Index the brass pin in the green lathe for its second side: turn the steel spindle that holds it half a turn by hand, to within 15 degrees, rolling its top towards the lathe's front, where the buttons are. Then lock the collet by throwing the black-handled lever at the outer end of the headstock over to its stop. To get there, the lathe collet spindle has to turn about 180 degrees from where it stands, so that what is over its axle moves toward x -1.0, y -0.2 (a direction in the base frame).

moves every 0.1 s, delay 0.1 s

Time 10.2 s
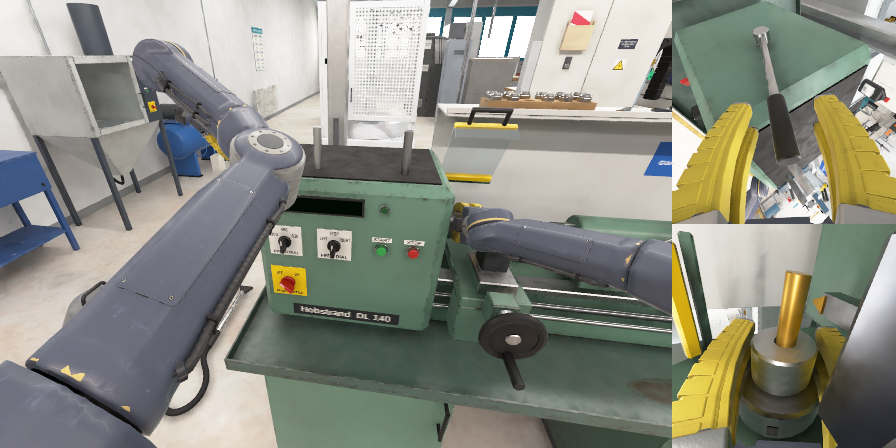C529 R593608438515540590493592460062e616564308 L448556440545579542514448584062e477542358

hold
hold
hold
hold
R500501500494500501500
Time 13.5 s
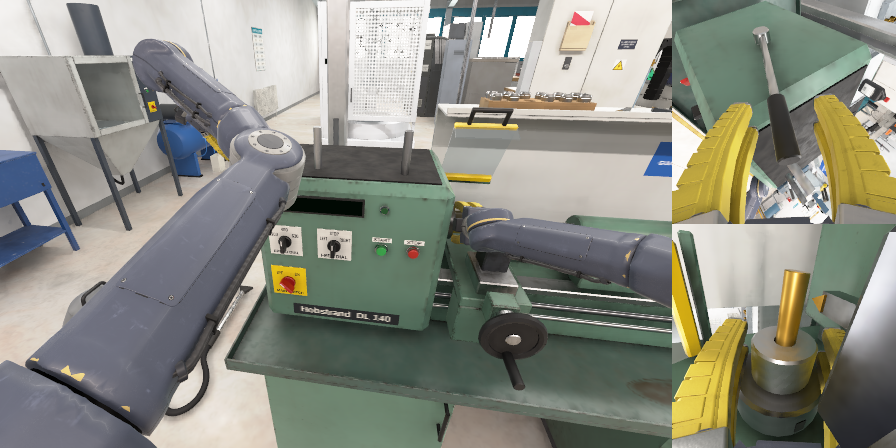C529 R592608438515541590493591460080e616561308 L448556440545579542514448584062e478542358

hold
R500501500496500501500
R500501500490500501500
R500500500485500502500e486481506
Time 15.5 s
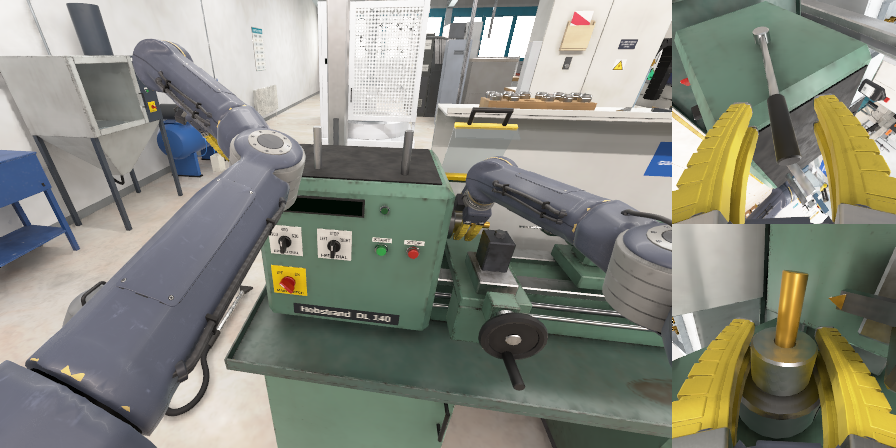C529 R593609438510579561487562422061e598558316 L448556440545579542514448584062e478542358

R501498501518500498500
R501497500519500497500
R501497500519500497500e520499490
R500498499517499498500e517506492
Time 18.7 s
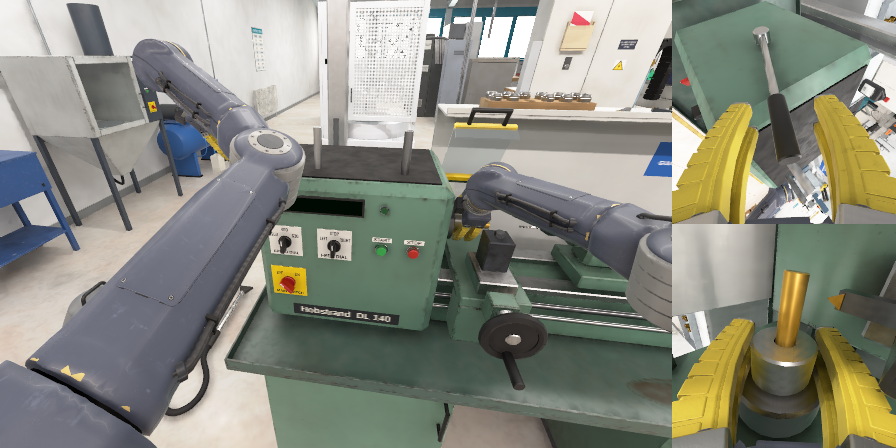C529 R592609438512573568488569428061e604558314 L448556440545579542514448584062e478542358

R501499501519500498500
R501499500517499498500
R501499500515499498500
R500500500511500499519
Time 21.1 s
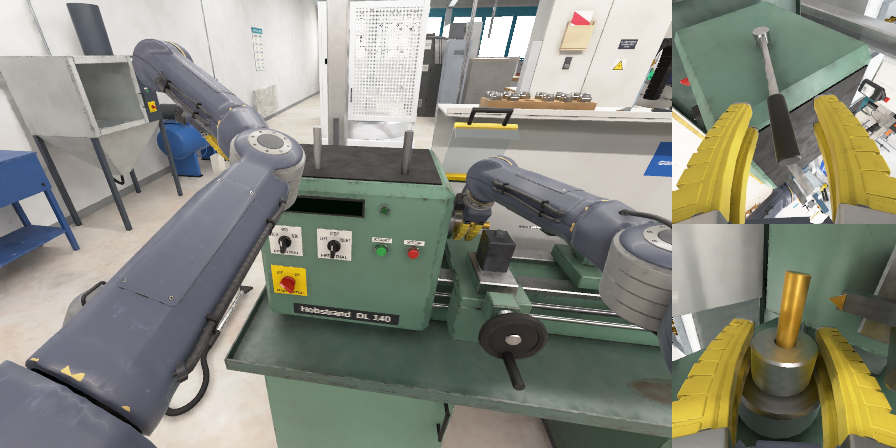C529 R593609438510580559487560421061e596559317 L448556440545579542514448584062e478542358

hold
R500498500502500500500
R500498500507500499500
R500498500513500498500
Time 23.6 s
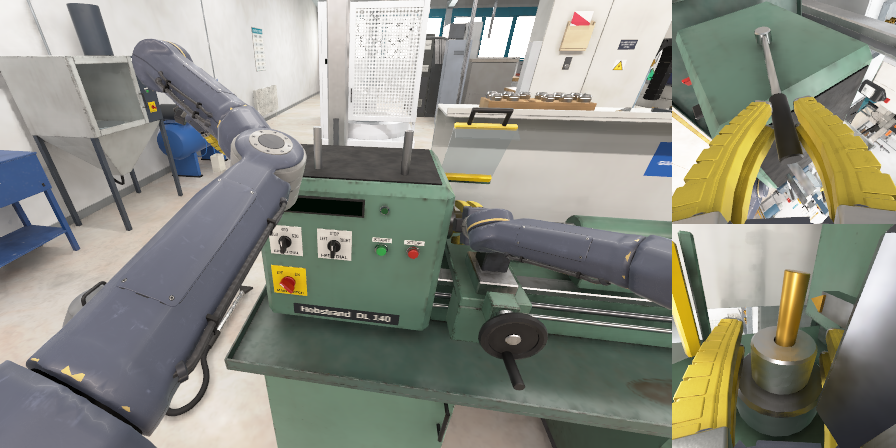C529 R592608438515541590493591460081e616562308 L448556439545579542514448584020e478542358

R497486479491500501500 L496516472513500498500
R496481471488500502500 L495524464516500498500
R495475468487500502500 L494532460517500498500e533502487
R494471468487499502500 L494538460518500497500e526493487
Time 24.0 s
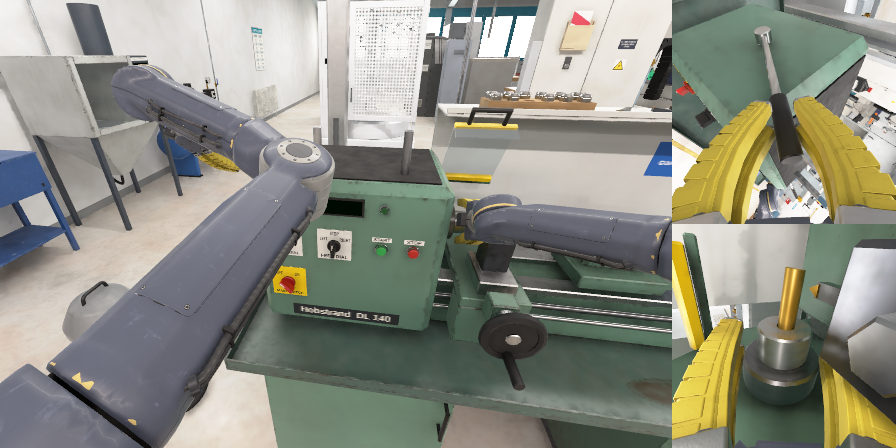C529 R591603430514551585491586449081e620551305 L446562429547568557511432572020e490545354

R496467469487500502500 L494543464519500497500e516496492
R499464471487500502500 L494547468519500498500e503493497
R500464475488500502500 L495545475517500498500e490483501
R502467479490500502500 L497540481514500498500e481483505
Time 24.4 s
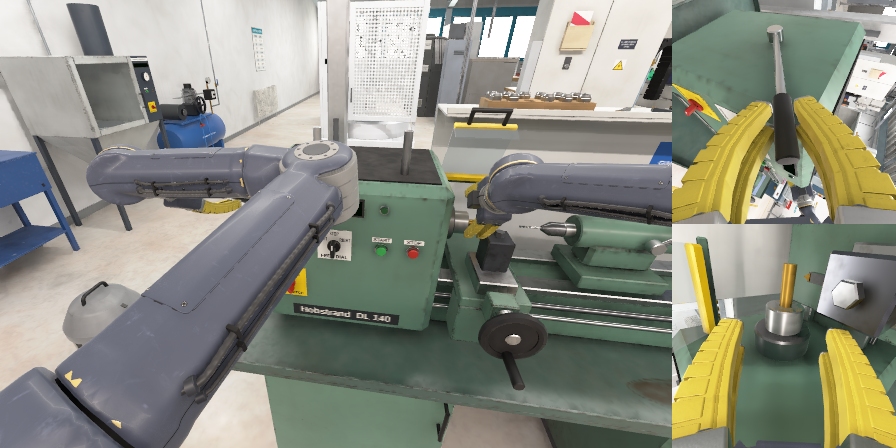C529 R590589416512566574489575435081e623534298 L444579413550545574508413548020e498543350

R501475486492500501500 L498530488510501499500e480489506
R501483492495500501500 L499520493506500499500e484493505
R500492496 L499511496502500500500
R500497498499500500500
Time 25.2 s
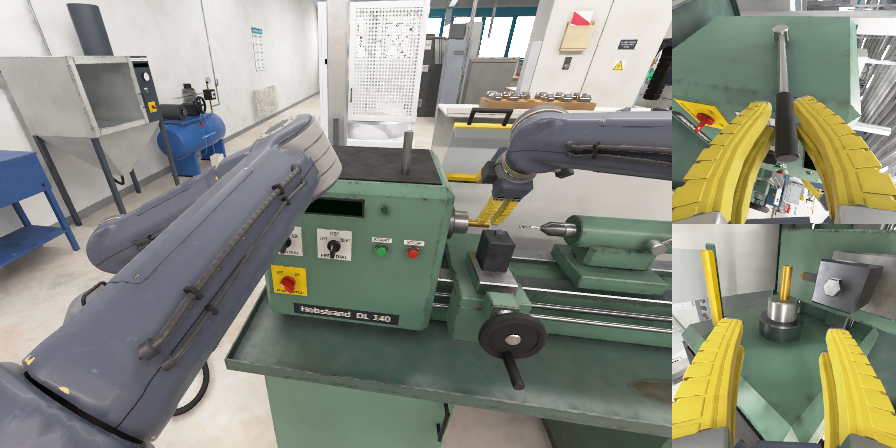C529 R590577409511574566488567427081e624524294 L443590408551528582504405530020e490536353

R500501502
hold
hold
hold
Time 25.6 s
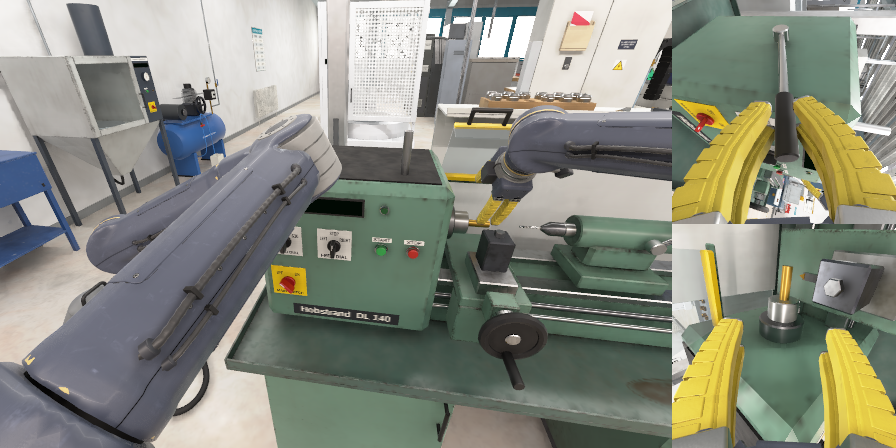C529 R590577410511574566488567427081e623524294 L443590407551528582504405530020e490536352

L501507500498501502540
L501504500496501502500
hold
L500502500
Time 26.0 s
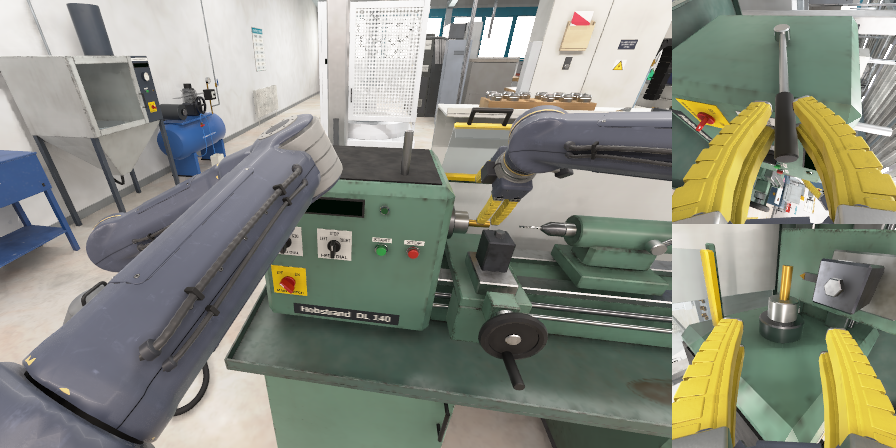C529 R590577410511574566488567427081e624524294 L443591407551530581505406532023e490536352

L496497496
L492494488
L485490477
L479486467
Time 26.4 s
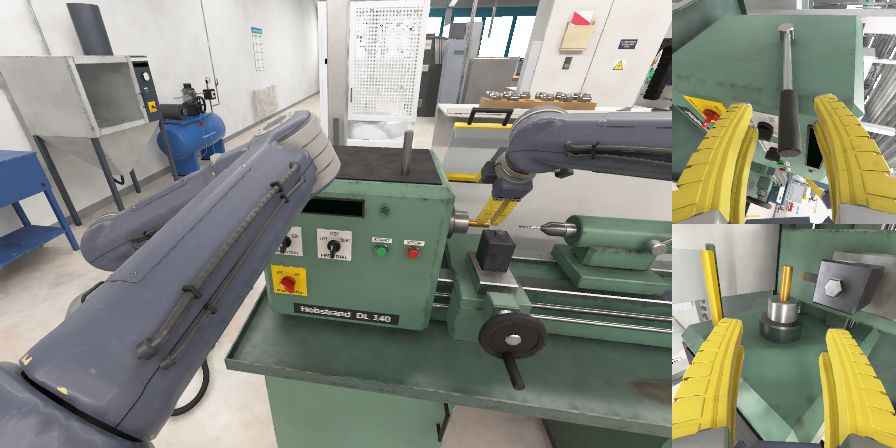C529 R590577409511574566488567427081e624524294 L441590405551531580506406533061e488533352

L475485462e451448494
L476486464e449450491
L483489473e461465491
L490493483e476480494
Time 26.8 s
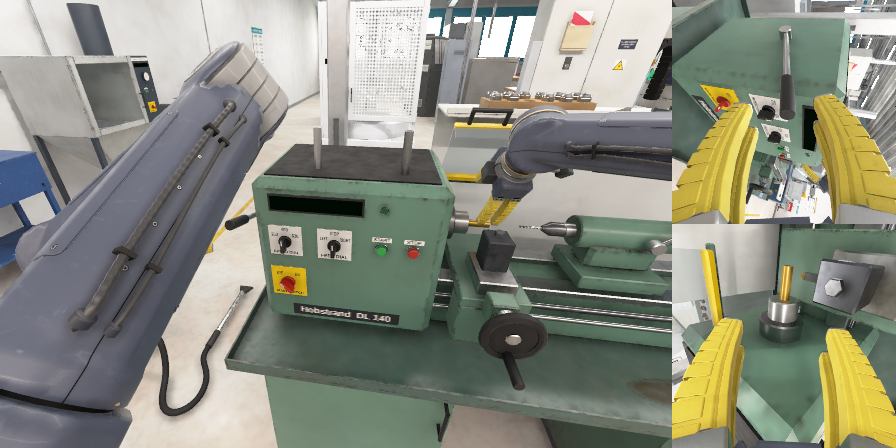C529 R590577410511574566488567427081e624524294 L432584390550531581505406533061e470514350

L495496492
hold
hold
hold
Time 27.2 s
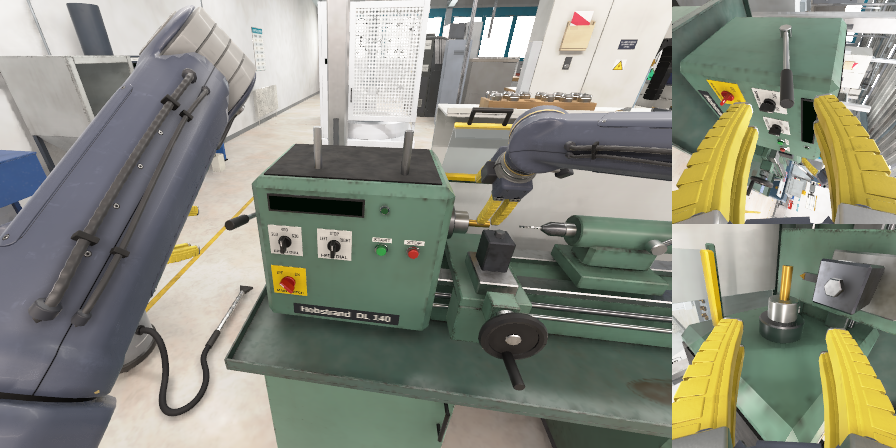C529 R590577409511574566488567427081e624524294 L429583385551531580506406533061e464508348

hold
hold
hold
hold
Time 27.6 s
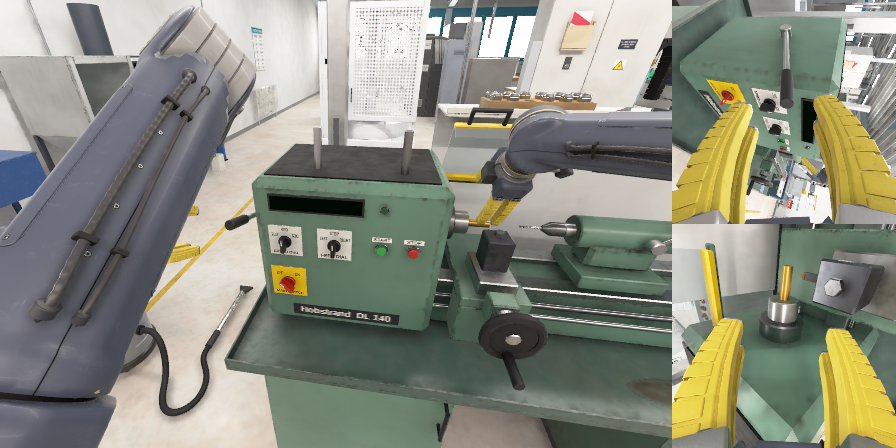C529 R590577409511574566488567427081e624524294 L429582385551532580506406533061e464508348

hold
hold
hold
hold
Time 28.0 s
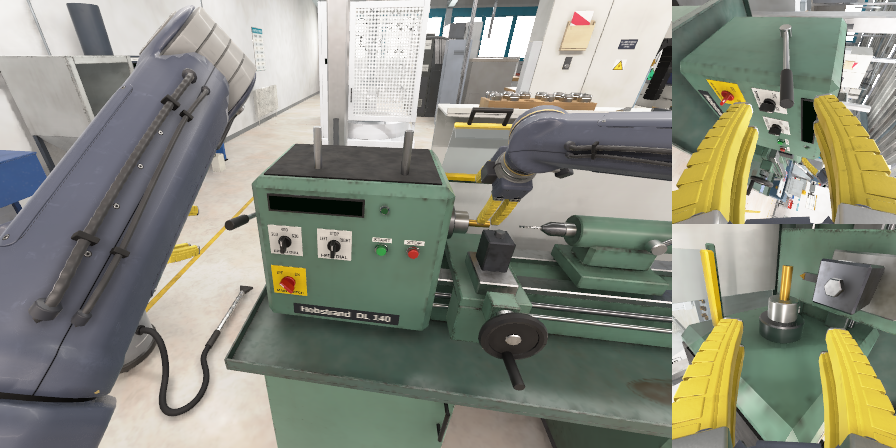C529 R590577409511574566488567427081e624524294 L429582385551532580506406533061e464508348

done
